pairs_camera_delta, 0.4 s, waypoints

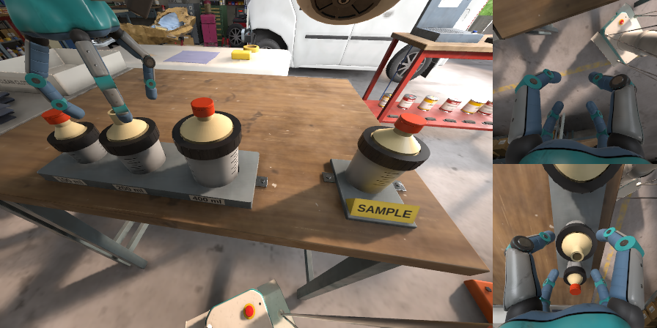R -187 -92 237, -1 70 72, -79 43 -43, 80, tips 0 -46 123, 48 0 123, 0 48 123, -48 0 123. L -453 -5 50, 0 69 72, 93 -26 25, 58, tips 0 35 123, 35 0 123, 0 -36 123, -36 0 123. Base. Head -21 46. Camera 250, 0 -69 -72

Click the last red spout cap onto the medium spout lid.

R: position x=+80 y=-42 z=-29 rotation rx=+0.1 ry=-7.5 rz=-7.6 grip=-19 thumb thumb_x=+0 thumb_y=+9 thumb_z=+0 index index_x=-12 index_y=+0 index_z=+0 middle middle_x=+0 middle_y=-12 middle_z=+0 ring ring_x=+12 ring_y=+0 ring_z=+0 | L: position x=+0 y=+0 z=+0 rotation rx=+0.0 ry=-0.1 rz=+0.1 grip=-1 thumb thumb_x=+0 thumb_y=+0 thumb_z=+0 index index_x=+0 index_y=+0 index_z=+0 middle middle_x=+0 middle_y=+0 middle_z=+0 ring ring_x=+0 ring_y=+0 ring_z=+0 | base forward=+1 left=+0 turn_left=+0.0
